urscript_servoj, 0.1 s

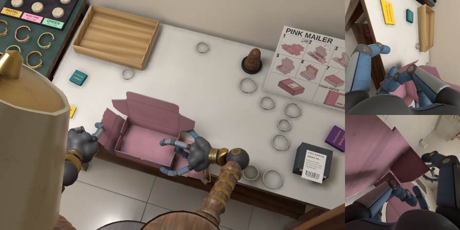R joints 7 4 5 65 62 -90 -113, 523 -74 847, 1 90 -44, 1 44 90, 6, tips 0 35 121, 80 -2 179, 0 60 179, -88 1 178. L joints -11 -33 -1 115 -34 -37 -107, 485 241 925, 77 17 -62, 43 59 69, 0, tips 0 -34 120, 58 0 179, 0 -35 179, -35 0 179. Torso joints 623. Base. Camera 54 -245 2301, 39 13 -91, 30 -95 -1
servoj([0.1138, 0.0774, 0.0928, 1.1298, 1.0739, -1.5765, -1.9785]) # right
rq_move(248) # right
set_thumb([0.000, 0.035, 0.121]) # right
set_index([0.080, -0.002, 0.179]) # right
set_middle([0.000, 0.060, 0.179]) # right
set_ring([-0.088, 0.001, 0.178]) # right
servoj([-0.2003, -0.5803, -0.0202, 1.9984, -0.5945, -0.6398, -1.8756]) # left
rq_move(255) # left
set_thumb([0.000, -0.034, 0.120]) # left
set_index([0.058, 0.000, 0.179]) # left
set_middle([0.000, -0.035, 0.179]) # left
set_ring([-0.035, 0.000, 0.179]) # left
set_torso([0.623])
set_base([0.000, 0.000, 0.0000])

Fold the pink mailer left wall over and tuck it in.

servoj([0.1135, 0.0765, 0.0926, 1.1301, 1.0747, -1.5744, -1.9838]) # right
rq_move(247) # right
set_thumb([0.000, 0.034, 0.122]) # right
set_index([0.071, -0.004, 0.179]) # right
set_ring([-0.081, 0.001, 0.179]) # right
servoj([-0.2142, -0.5543, -0.0303, 2.0563, -0.4489, -0.7581, -1.9075]) # left
set_thumb([0.000, -0.034, 0.121]) # left
set_middle([0.000, -0.035, 0.178]) # left
set_base([0.000, 0.000, -0.0004])
